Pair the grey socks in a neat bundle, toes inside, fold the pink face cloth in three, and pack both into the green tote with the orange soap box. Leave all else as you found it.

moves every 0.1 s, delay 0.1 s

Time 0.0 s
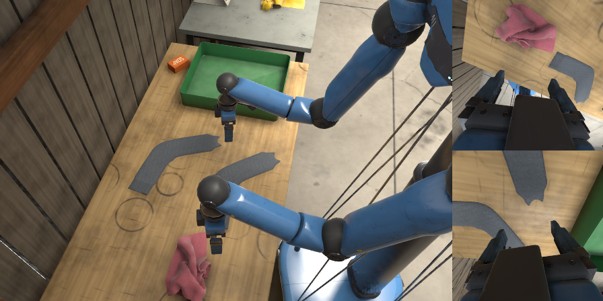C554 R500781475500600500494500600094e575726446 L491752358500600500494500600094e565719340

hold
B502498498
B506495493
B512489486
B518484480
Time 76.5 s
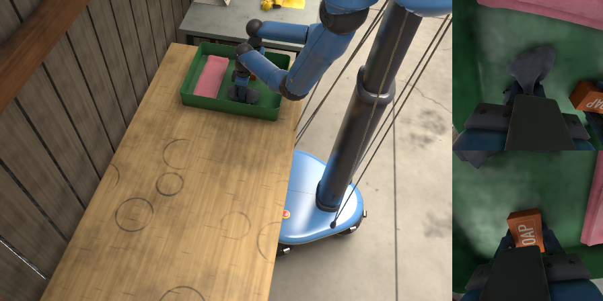C554 R528804578498600499403499524055e603728552 L517805542500600500524500597019e556725475

L500501500500500500540
L500500500500500500540
L500500500500501500540
L500501500500501500540
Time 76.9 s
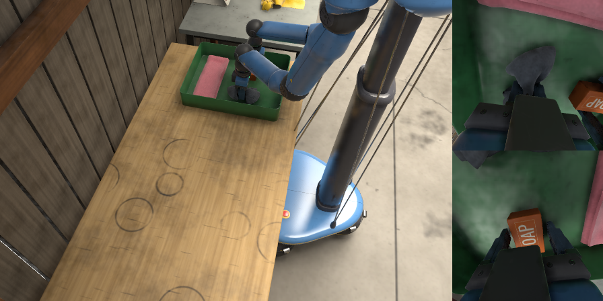C554 R528804578499600499403499524079e603728552 L517805542500600500524500597035e556725475

L500500500500500500540
L500500500500500500532
hold
hold
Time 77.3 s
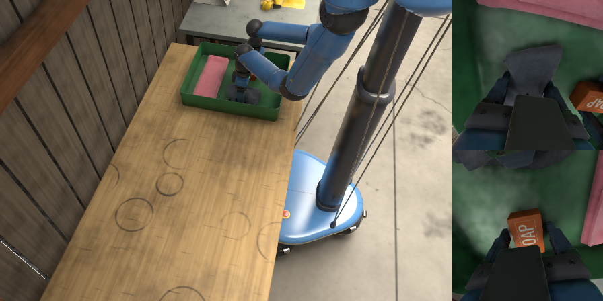C554 R528804578499600499403499524079e603728552 L517805542500600500524500597084e556725475

L500499500
hold
hold
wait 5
R500488500 L500487500
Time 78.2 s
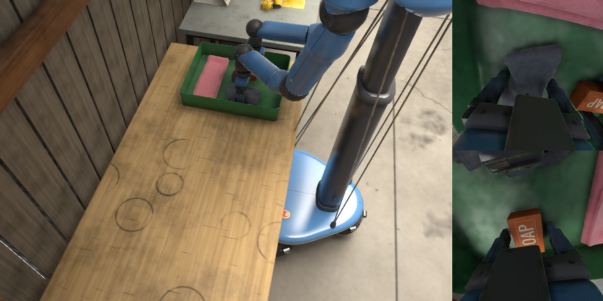C554 R528804578499600499403499524079e603728552 L517805542500600500524500597088e556725475

R500474500 L500473500
R501461500 L500460500
R502451499 L501451499
R506448498 L506446498
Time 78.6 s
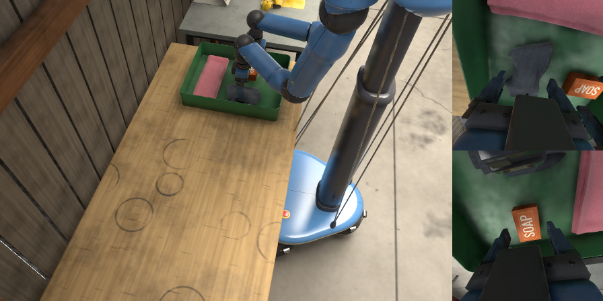C554 R529790578498600499403498524079e605728552 L517791542500600501524499597088e557725473

R511451497 L511448497
R513461497 L514460496
R513473497 L514473496
R508487498 L508486497
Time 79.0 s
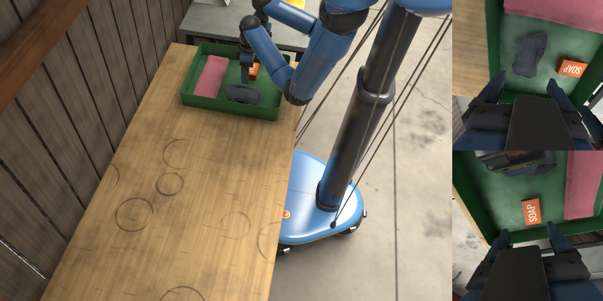C554 R534770577498600499403498524079e608728550 L522770540500600501524499597088e559726470

R503496499
L500500500
hold
hold
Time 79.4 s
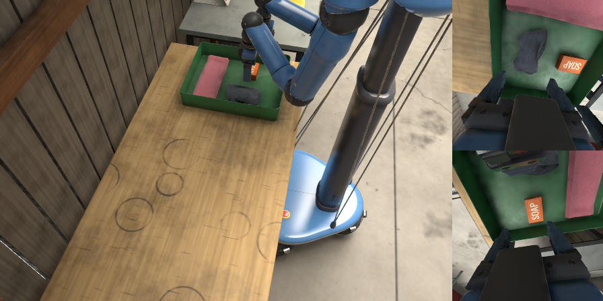C554 R535769577499600499403499524079e609727550 L523769540500600500524500597088e559726470

R500500500
hold
hold
hold
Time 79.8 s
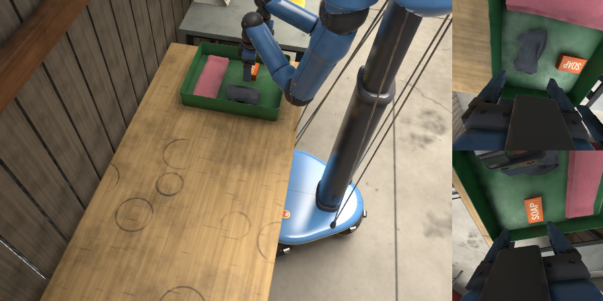C554 R535769577499600499403499524079e609727550 L523769540500600500524500597088e559726470

hold
hold
hold
hold
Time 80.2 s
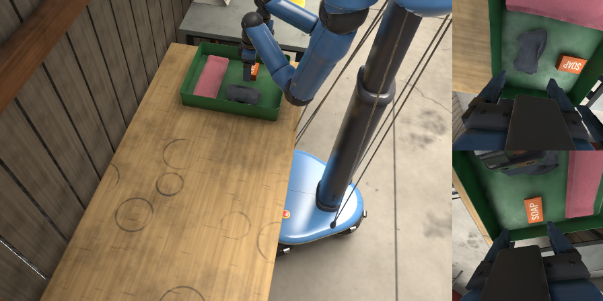C554 R535769577499600499403499524079e609728550 L523769540500600500524500597088e559726470

hold
hold
hold
hold
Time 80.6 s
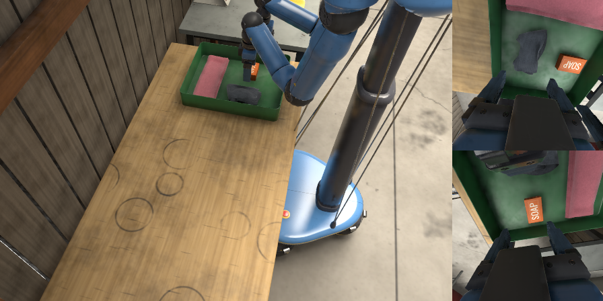C554 R535769577499600499403499524079e609728550 L523769540500600500524500597088e559726470

done
